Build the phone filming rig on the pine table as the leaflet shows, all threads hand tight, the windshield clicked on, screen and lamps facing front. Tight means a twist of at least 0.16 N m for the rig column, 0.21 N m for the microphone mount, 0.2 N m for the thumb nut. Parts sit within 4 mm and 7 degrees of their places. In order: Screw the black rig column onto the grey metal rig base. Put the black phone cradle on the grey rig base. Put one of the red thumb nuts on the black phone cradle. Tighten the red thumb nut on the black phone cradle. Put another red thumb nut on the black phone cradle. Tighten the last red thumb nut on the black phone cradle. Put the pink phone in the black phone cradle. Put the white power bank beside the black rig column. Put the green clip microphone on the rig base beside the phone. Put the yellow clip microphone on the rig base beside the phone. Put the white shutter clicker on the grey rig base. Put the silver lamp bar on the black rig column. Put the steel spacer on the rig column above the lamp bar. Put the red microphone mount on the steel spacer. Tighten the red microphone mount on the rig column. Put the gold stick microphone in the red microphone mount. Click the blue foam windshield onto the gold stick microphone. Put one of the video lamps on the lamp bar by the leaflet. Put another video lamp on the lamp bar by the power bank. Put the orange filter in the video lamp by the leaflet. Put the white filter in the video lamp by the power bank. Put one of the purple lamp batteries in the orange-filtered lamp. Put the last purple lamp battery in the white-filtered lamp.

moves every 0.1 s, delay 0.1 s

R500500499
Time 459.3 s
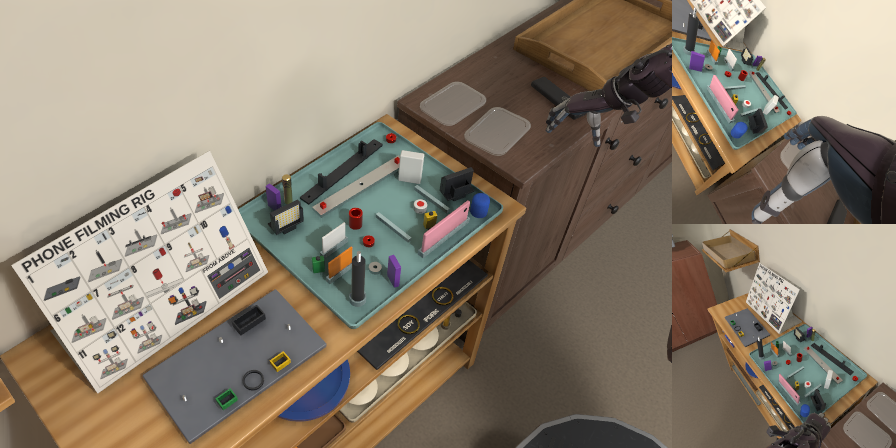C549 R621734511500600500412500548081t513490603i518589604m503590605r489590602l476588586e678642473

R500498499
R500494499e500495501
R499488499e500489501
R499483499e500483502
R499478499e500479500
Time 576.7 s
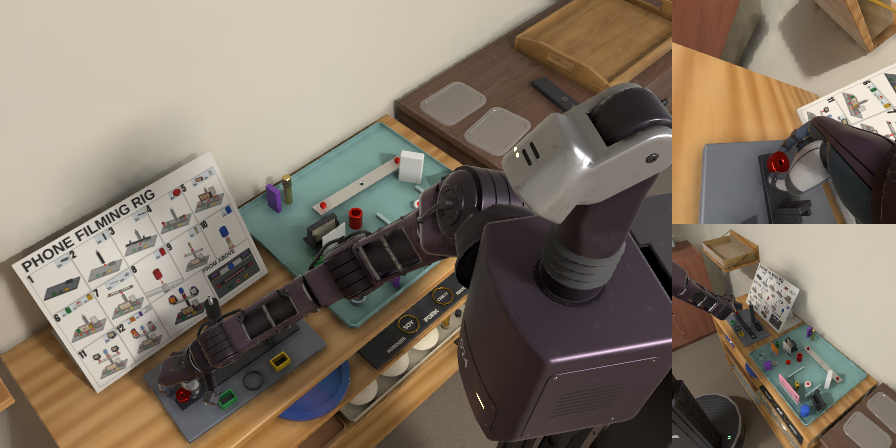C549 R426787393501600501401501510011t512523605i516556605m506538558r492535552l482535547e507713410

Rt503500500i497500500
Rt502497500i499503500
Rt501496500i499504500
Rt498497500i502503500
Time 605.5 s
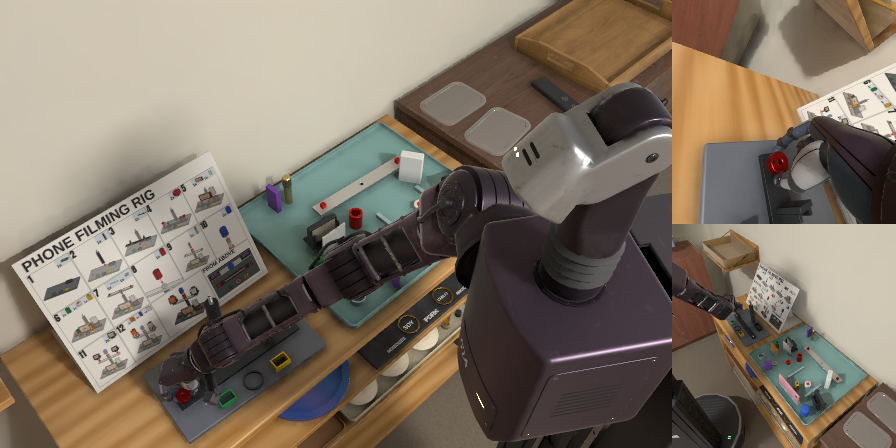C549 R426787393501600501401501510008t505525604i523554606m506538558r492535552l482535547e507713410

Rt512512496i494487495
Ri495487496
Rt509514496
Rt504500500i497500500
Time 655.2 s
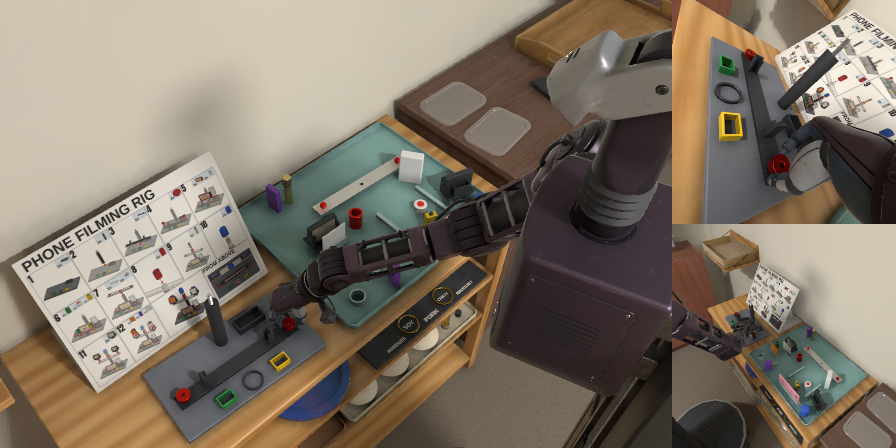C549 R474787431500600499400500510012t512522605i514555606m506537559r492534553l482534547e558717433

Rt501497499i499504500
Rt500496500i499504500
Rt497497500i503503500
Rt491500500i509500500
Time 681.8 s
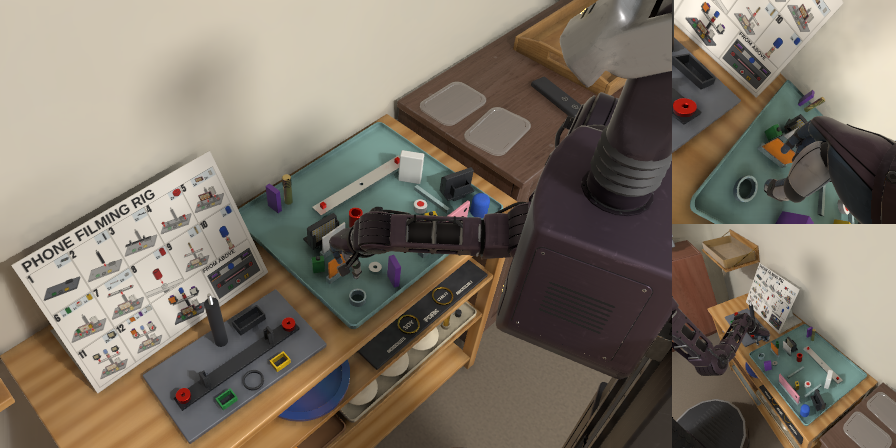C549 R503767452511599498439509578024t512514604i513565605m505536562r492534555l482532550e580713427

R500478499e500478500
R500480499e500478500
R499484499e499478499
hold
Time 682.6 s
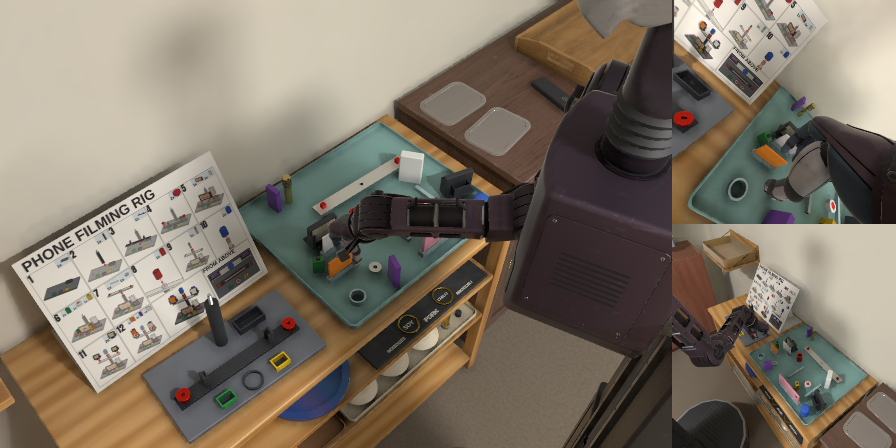C549 R503758452511599498439509578024t512514604i513565605m505536562r492534555l482532550e580701426

hold
Rt500497501i501504501m500500505
Rt500489501i502511501m499505521
Rt500481500i505519500m499526538
Rt501480498i504519498m501546536
Rt501486498i502509499m504546522
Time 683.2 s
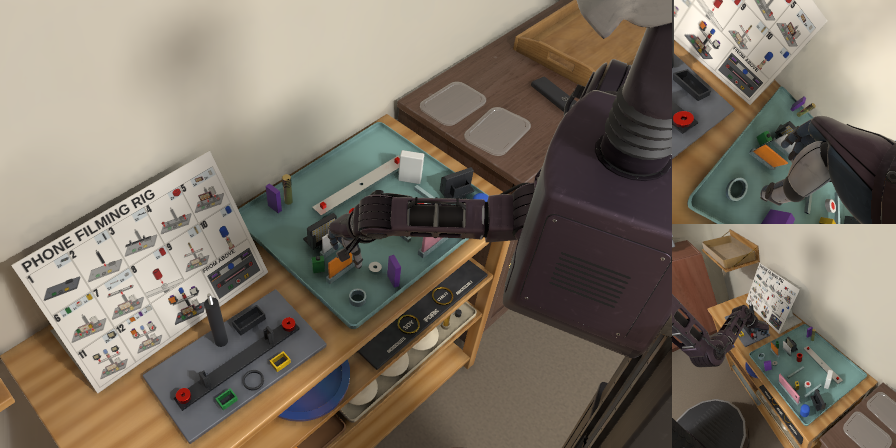C549 R503758452511599498439509578042t512504605i517578606m504539583r492534555l482532550e580701427

Ri502505498m500529505
Rt500497499m500514500
hold
Ri501503499
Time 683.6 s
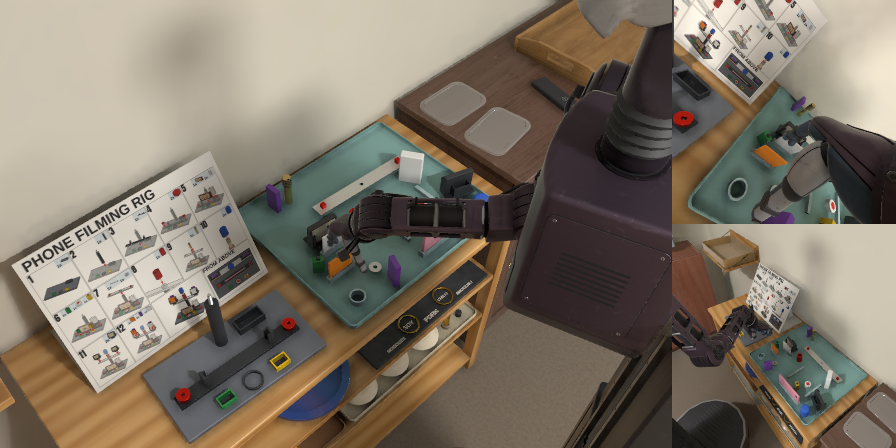C549 R503758452511599498439509578081t513490603i519586605m506586605r492534555l482532550e580701427

hold
hold
hold
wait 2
R514501509500499499500t500512502i500493501m500493500
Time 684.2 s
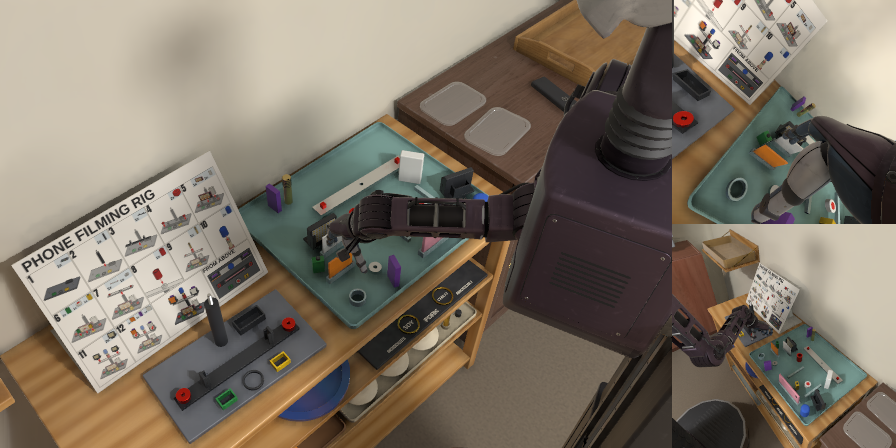C549 R503758452511599498439509578081t513489603i520588605m506589605r492534555l482532550e580701427

R530503520500499497500t500517502i500488501m500488500
R543504530499499495500t500515501i500490500m500488500
R546504533499499495500t500511500m500488500
R546504534499499495500t500511500i500494499m500488500
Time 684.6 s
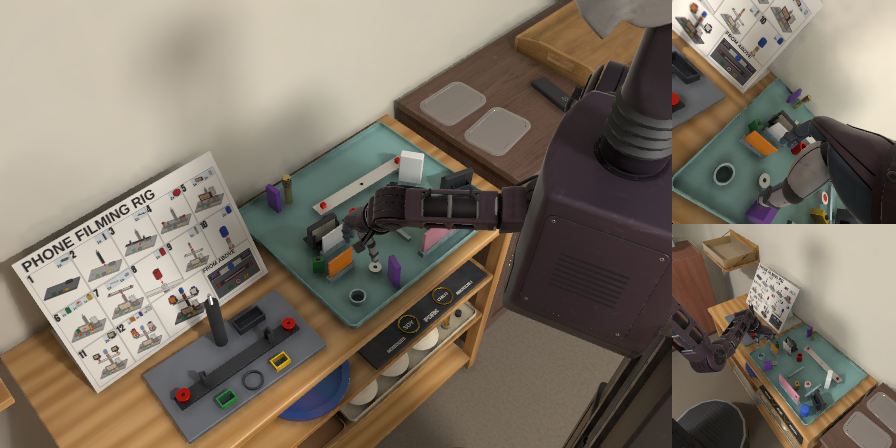C549 R513759459514599497438511578061t513504605i520576607m506579605r492534555l482532550e587699431

R546504533500499495500t500514500i500490500m500488500
R547504533500499495500i500489500m500488500
R547505533499499495500t500504500i500489500m500493500e528480521
R548506534499499494500t500503500i500495500m500495500e525479521
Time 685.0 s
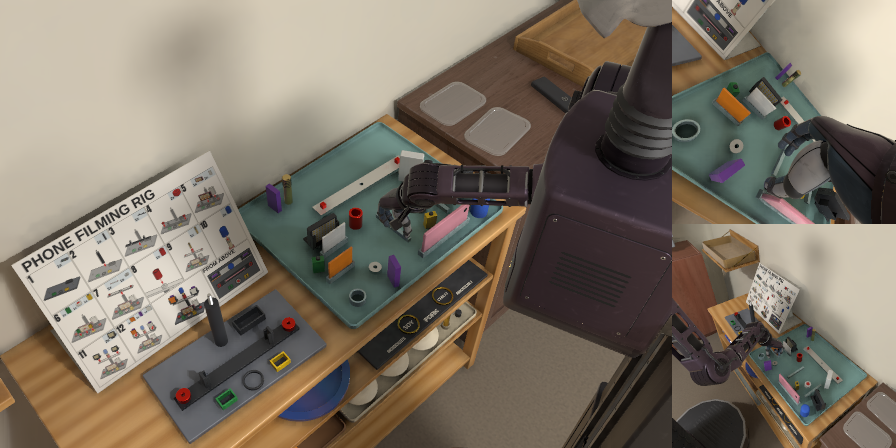C549 R532761472521598497438516577035t513518605i520567606m506564605r492534555l482532550e600694438

R547507533499499495500i500494500m500496500e521480519
R545509532500499495500t500505499i500498499m500497499
R540511528500500495500t500501500m500499500
R527514519500500496500i500499500
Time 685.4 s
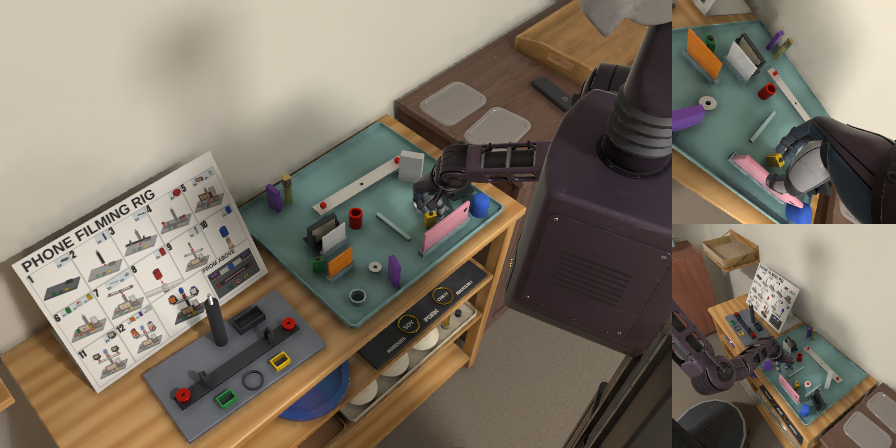C549 R551764486528596496438521575025t513521605i520559606m505558605r492534555l482532550e609686446

R513516509
R503512502
Rm500499500
hold
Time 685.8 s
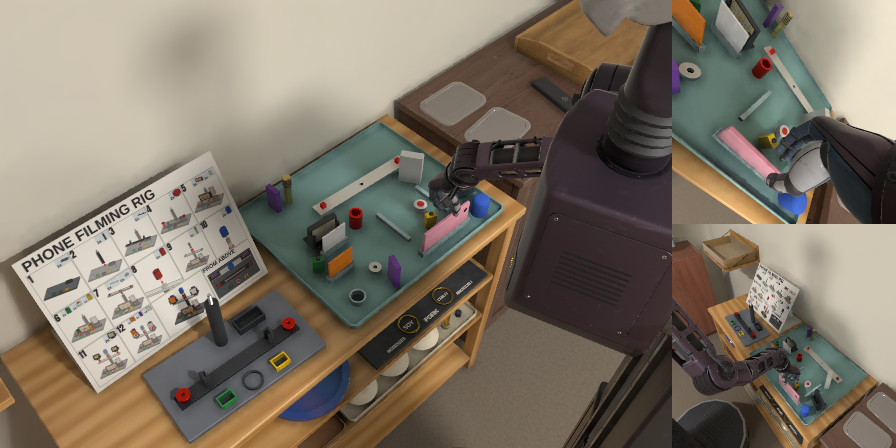C549 R559769491531595496439523575025t513521605i520558605m506558605r492534555l482532550e608685447

hold
R500504499
R499509499
R499512499
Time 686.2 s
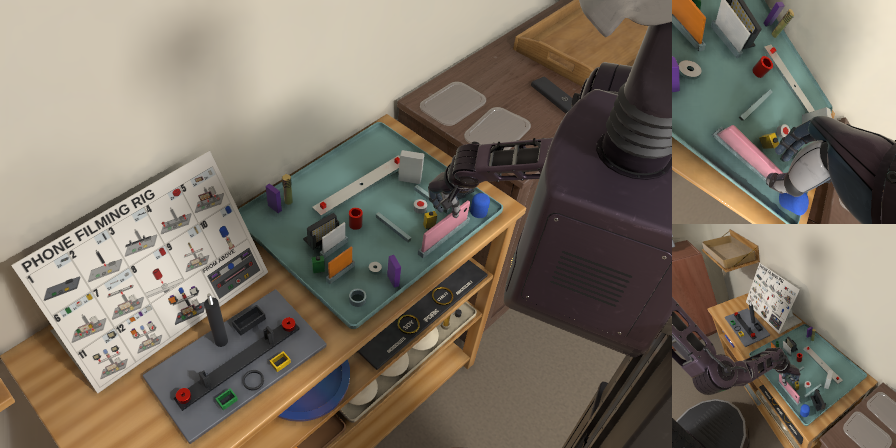C549 R559770491531595496439523575024t513521605i520558605m505557605r492534555l482532550e608686447

R499513499
R499513499
R499512500
R499509500
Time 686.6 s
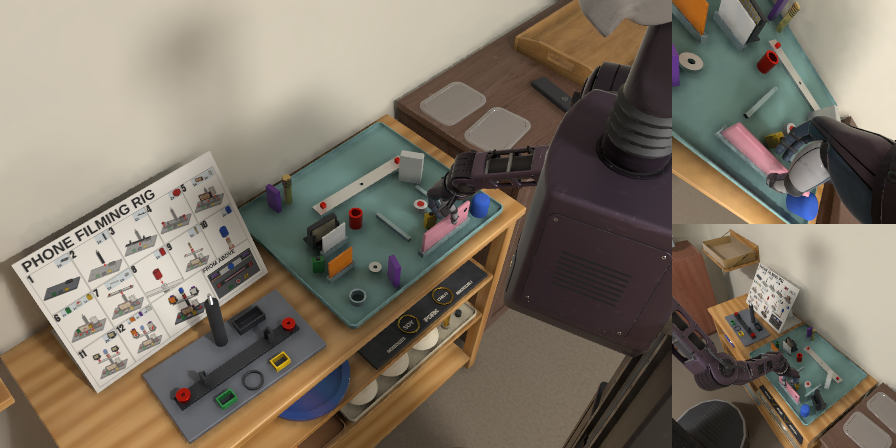C549 R558776491531595496439523575024t513521605i520558605m505557605r492534555l482532550e604688445

R500506499
hold
R500501499
hold
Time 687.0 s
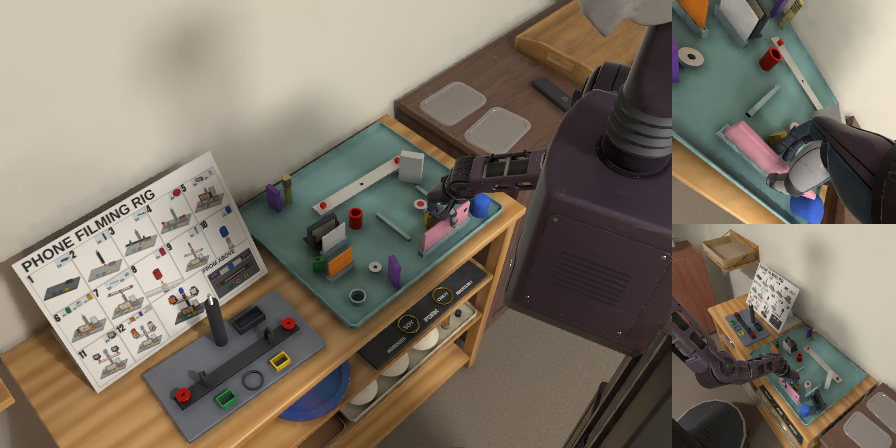C549 R558778492531595496439523575024t513521605i520558605m505557605r492534555l482532550e602689445

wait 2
Rt500506500i500494500m500495500
hold
Rt500506500i500494500m500495500
Rt500506500i500494500m500495500
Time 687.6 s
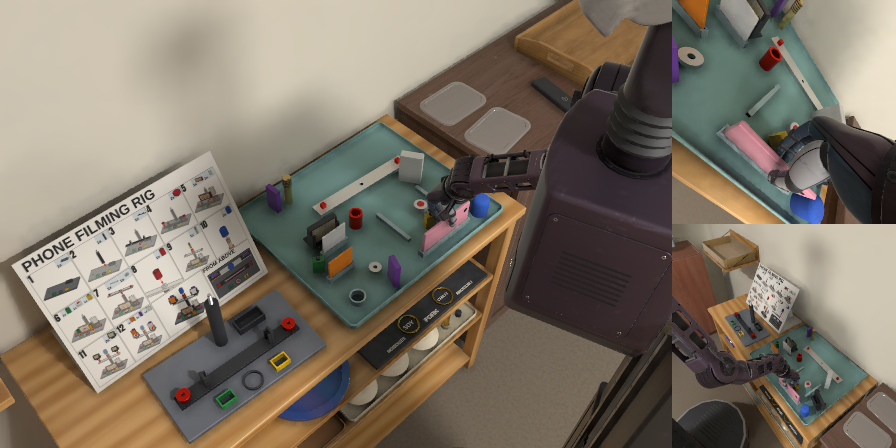C549 R558778492531595496439523575015t513526605i520553606m505553605r492534555l482532550e602689445

Rt500506500i500494500m500495500
Rt500506500i500494500m500495500
Rt500501499i500498499m500494499
Rt500507498i499496499m500498499
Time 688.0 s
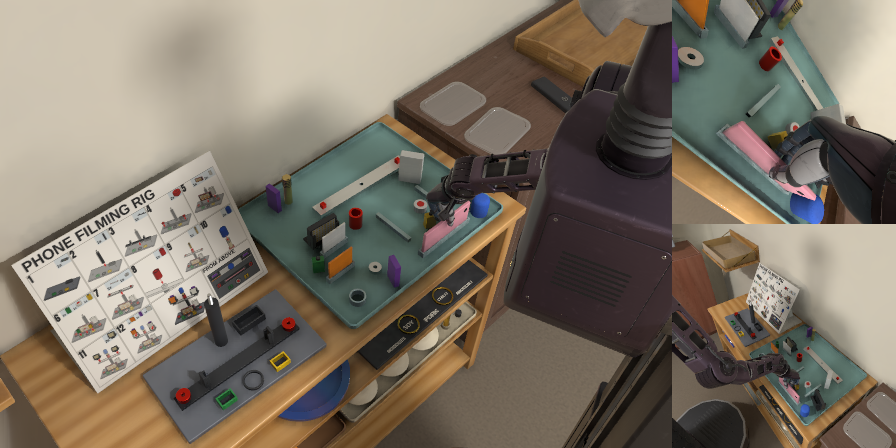C549 R558778492531595496439523575006t513529606i520548606m506548606r492534555l482532550e602689445

Rt501515494i499494497m499496497r500500498l500501498
Rt502521492i498491497m499494496l500500498
R500494499t502520492i498490496m499492496r500500498
R500485499r500500498l500500498
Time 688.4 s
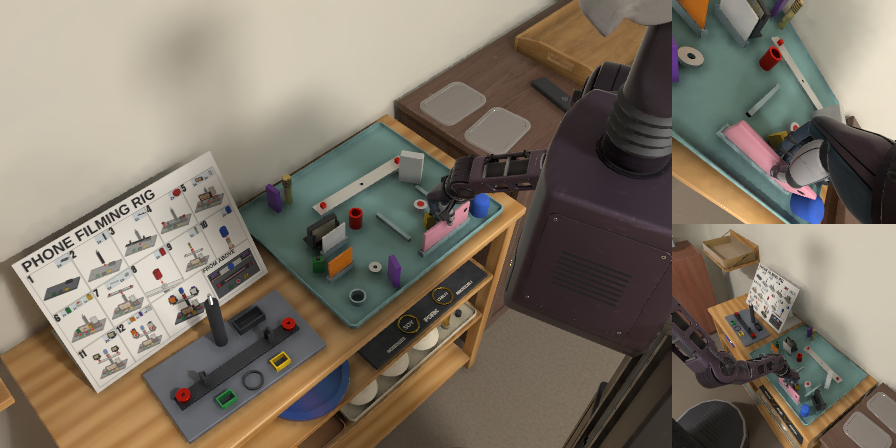C549 R558778492531595496439523575004t513531605i520548606m505548605r492534553l482533548e602689445

R499476499500496500500r500500498
R498471497500489500500r500500498l501501498
R497470494499483501500t502518493r499500498l501501498
R495473490499480501500
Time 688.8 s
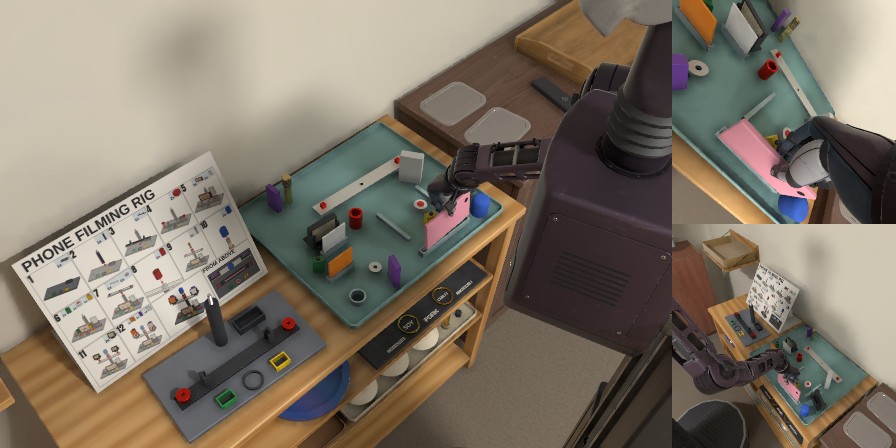C549 R558769491531595499432523569004t513532604i520548606m505548605r492534551l483533546e608685447

R493475487499479501500r500500498l500500498
R492476485499479501500
R492477484499479501500r500501498l500500498
R491478483499478501500
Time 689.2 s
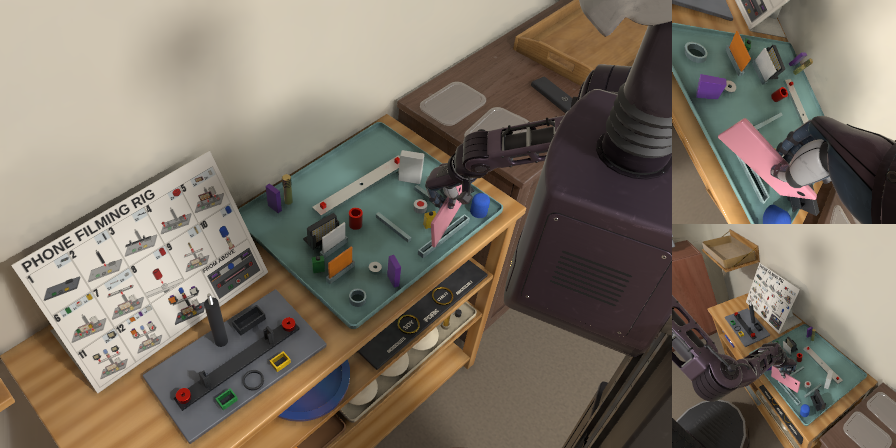C549 R556759487529596506415522547004t513532604i520548606m505548605r492534549l482534544e615677453

R491480482499479501500
R490481482500479501500
R489481481500479501500t502517493r500501499l500501500
R489481481499479501500
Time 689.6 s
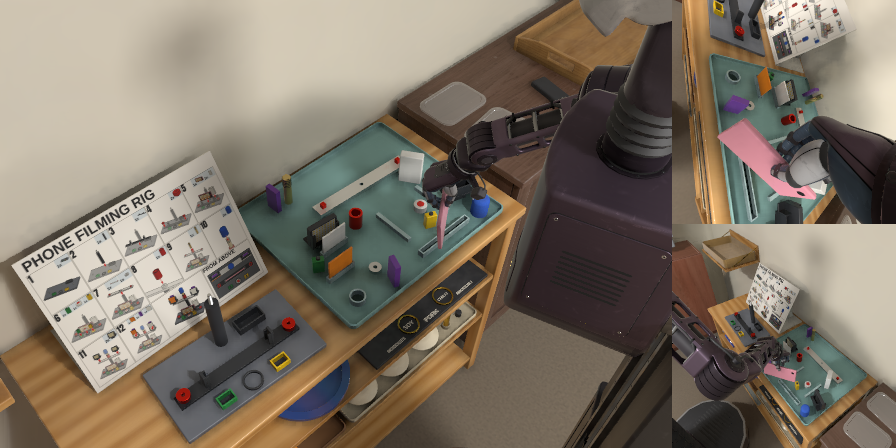C549 R552752480525596514405521521004t513532604i520548606m505548605r492535548l482534543e618668458

R489482481499479501500
R489482480499478501500
R489483479499478501500
R489483480499479502500
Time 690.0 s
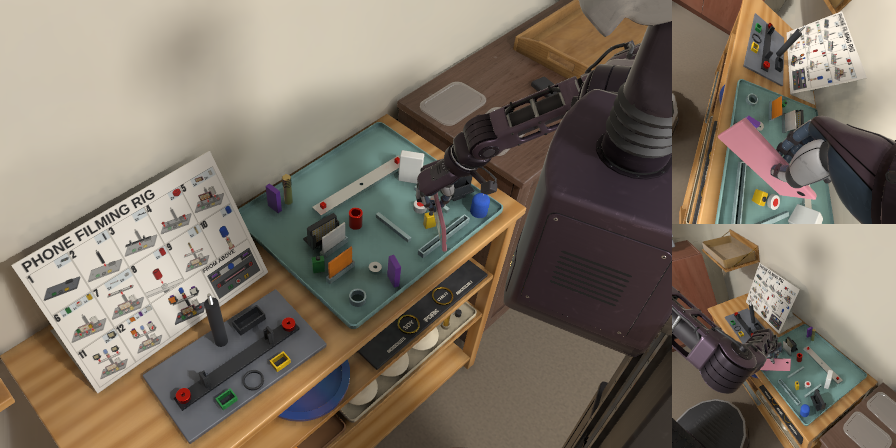C549 R548745473518596520402520492004t513532604i520548606m505548605r492536547l482535543e617661463

R489484479499479501500
R489484479499479501500
R488485478499479501500
R488486478499479501500
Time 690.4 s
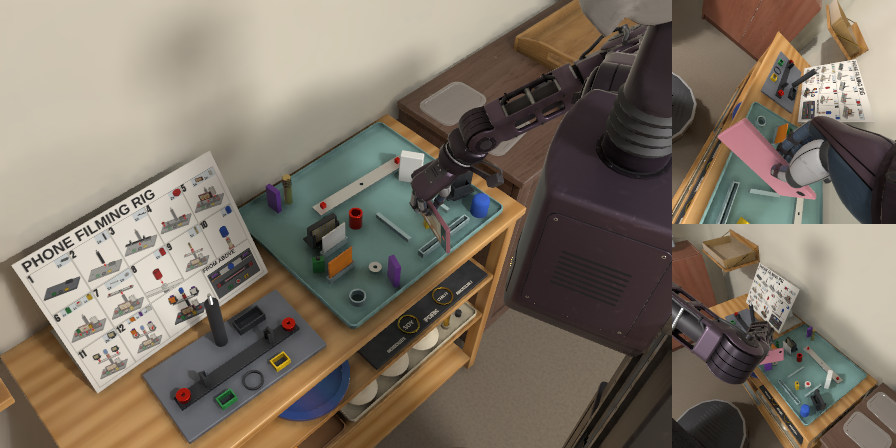C549 R543739465510597523409519464004t513532604i520548606m505548605r492536547l482535543e615656467

R488490477500479501500
R487494477500479501500
R488502479499480501500
R491511485499480501500i498489495m500491495
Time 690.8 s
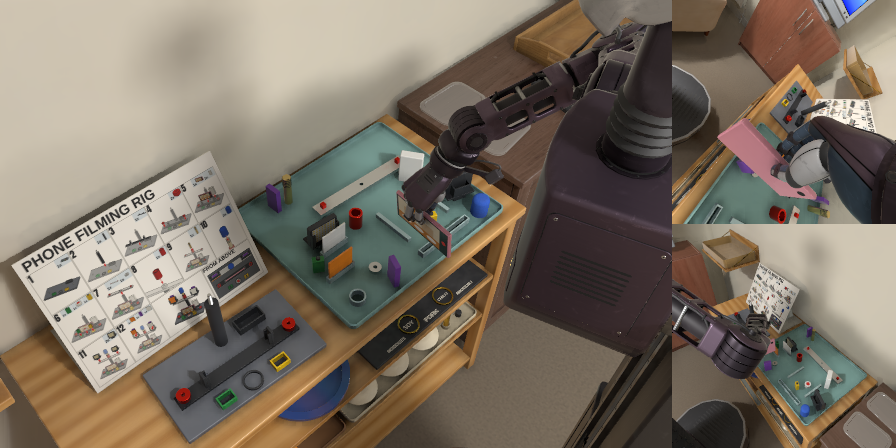C549 R538735456502597525423517439004t513532604i520548606m505548605r492536547l482535543e611656469

R496513491499485501500
R498508496
R499502498500498500500
hold
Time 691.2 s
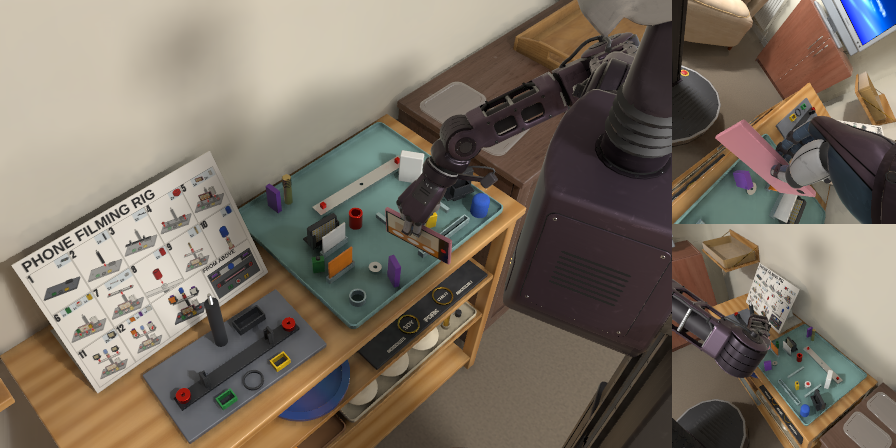C549 R536740454497597523434516427003t513532604i521547605m506548605r492536547l482535543e608660468

hold
hold
R500499499 B501499507
B504497518
B507494531
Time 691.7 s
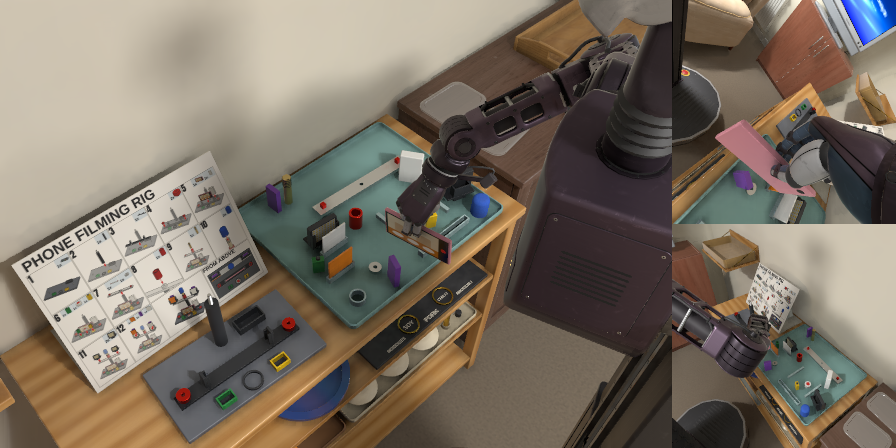C549 R536739453497597524434516426003t513532604i521547605m506548605r492536547l482535543e607660468

B510492543
B513491554
B515489564
B516488572
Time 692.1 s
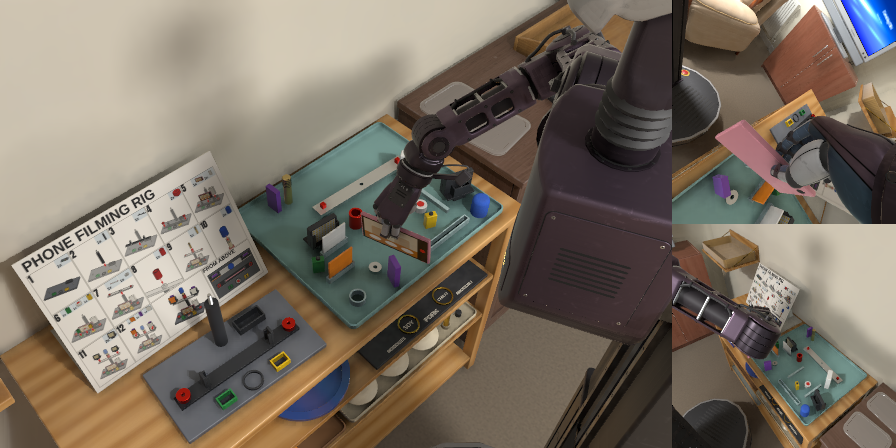C549 R526739452494597523442516420003t513532604i521547605m506548605r492536547l482535543e592660475

B517488576
B519487578
B518487577
B518487576
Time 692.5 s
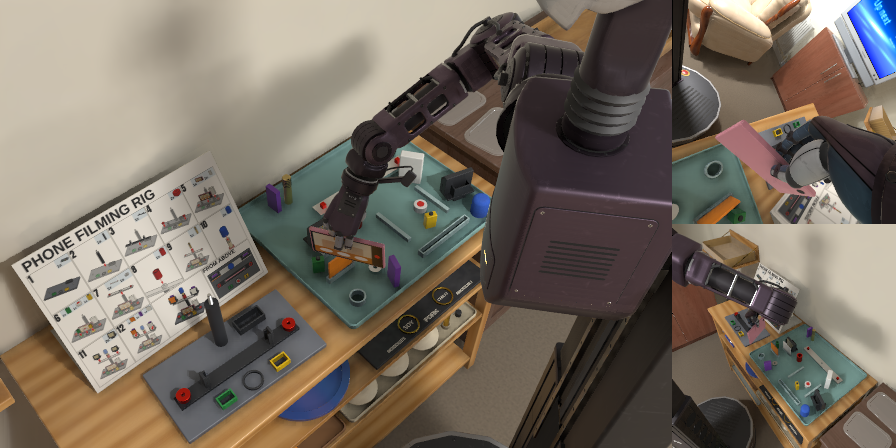C549 R500739445489597521462516409003t513532604i521547605m506548605r492536547l482535543e562660483

B517488572
B515489566
B512491555
Rt503517493 B510493544
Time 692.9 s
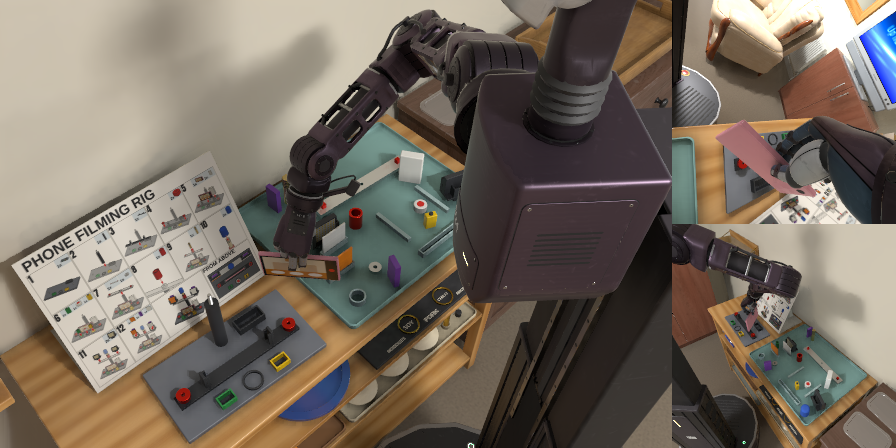C549 R479740434485597519482516403003t513532604i521547605m506548605r492536547l482535543e532660484

B508494533
B505496520
hold
hold
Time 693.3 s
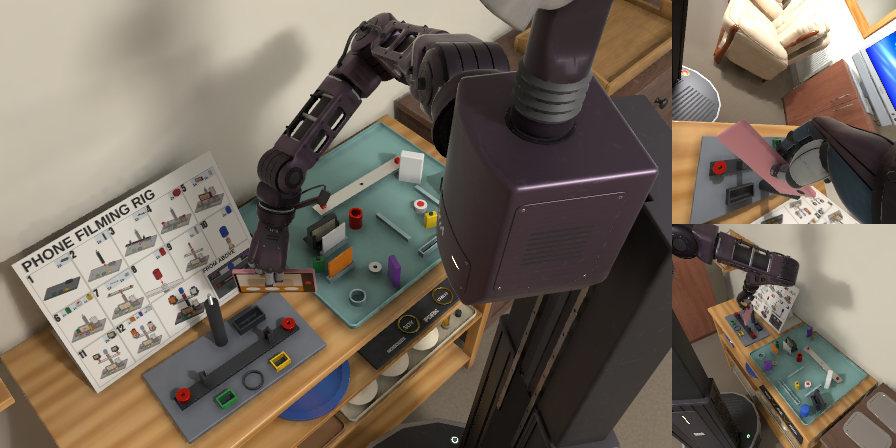C549 R470740427483597517492516402003t513532604i521547605m506548605r492536547l482535543e518660482

hold
hold
hold
hold
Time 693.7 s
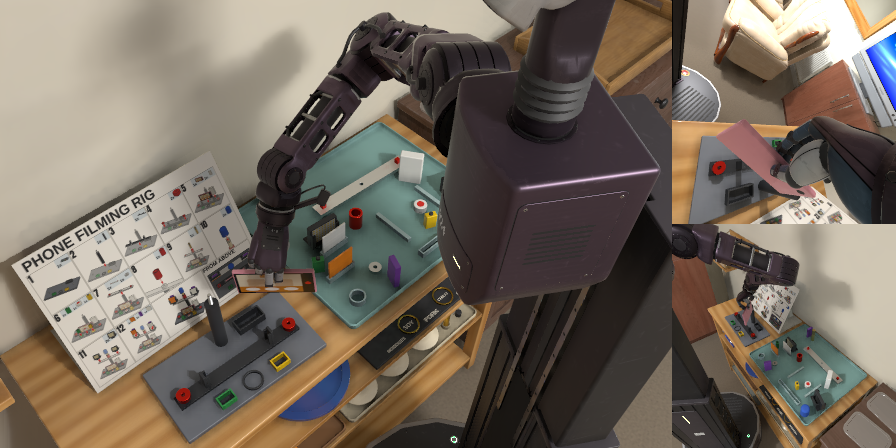C549 R470739427483597517492516402003t513532604i521547605m506548605r492536547l482535543e518660482

R490499491499493500500
R480499483498485501500
R472501477498481501500
R471505477498480501500
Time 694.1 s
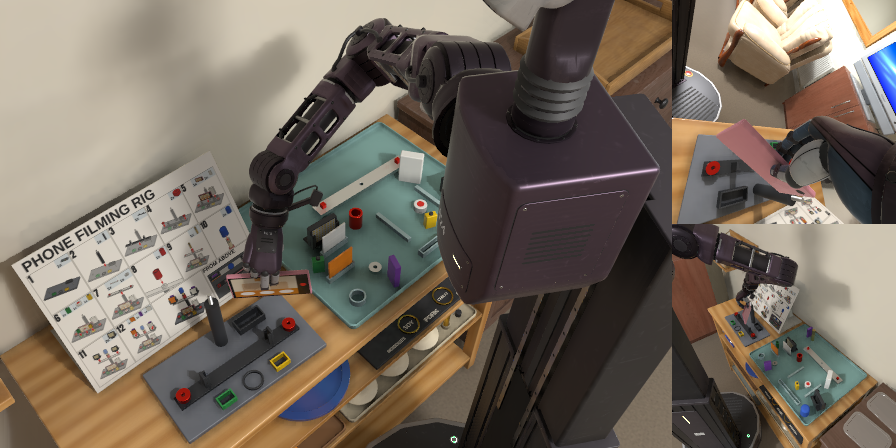C549 R466739424481597514501514401003t513532604i521547605m506548605r492536547l482535543e515663480

R473511478498480501500
R476516480498480501500
R481523483498480501500
R484527487497480501500
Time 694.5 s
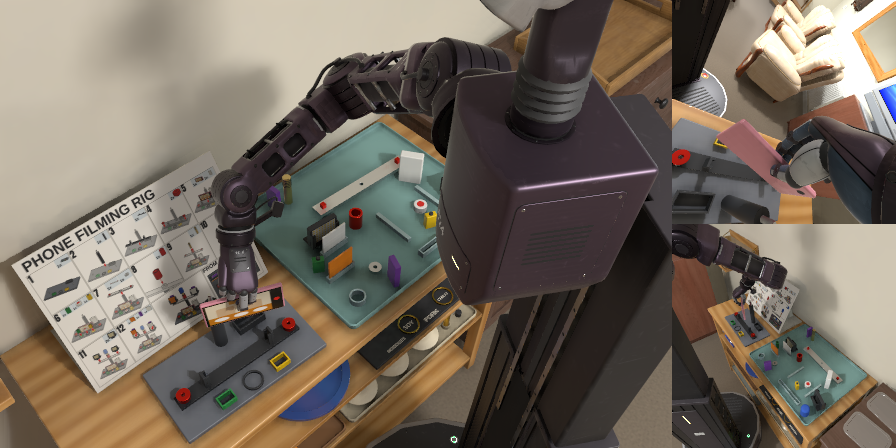C549 R455744416478597506528512405003t513532604i521547605m506548605r492536547l482535543e506672469

R489532491497480501500
R494533495498481501500
R498531497499486501500
R500524499500492501500
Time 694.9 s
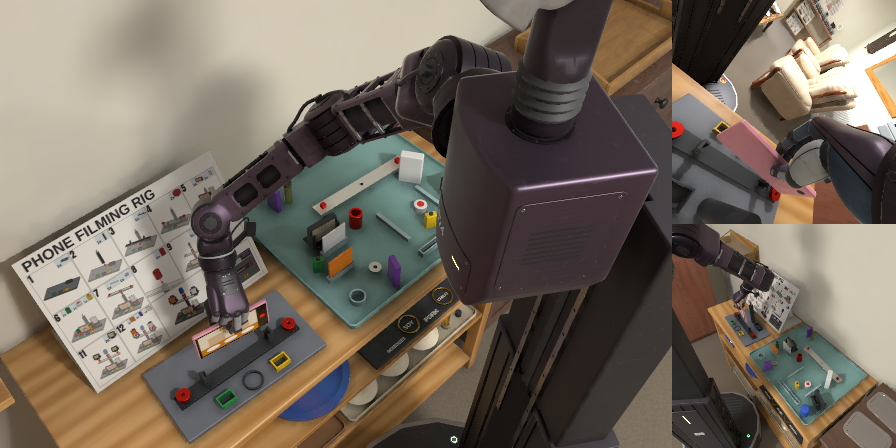C549 R450756412477597495553508415003t513532604i521547605m506548605r492536547l482535543e498680456

R501514499
hold
R501500500
hold
